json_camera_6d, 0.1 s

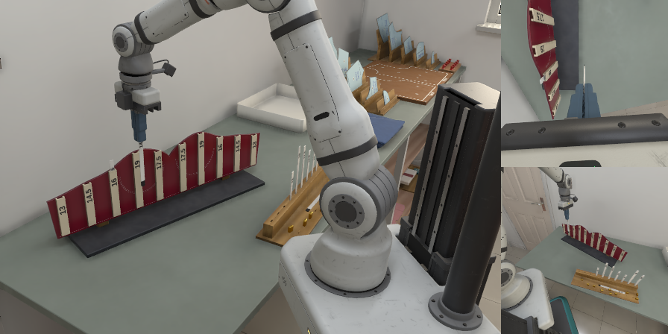R -258 -73 1148, -4 89 46, 74 34 -58, 1. Base. Camera 768, 4 -89 -46
{"arm": {"position": [-0.258, -0.073, 1.148], "rotation": [0.671, -0.314, 0.672, 0.740, 0.337, -0.582], "gripper": 0.001}, "base": [0.000, 0.000, 0.000]}

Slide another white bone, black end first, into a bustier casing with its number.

{"arm": {"position": [-0.311, -0.076, 1.130], "rotation": [0.703, -0.299, 0.646, 0.710, 0.350, -0.611], "gripper": 0.000}, "base": [0.000, 0.000, 0.000]}
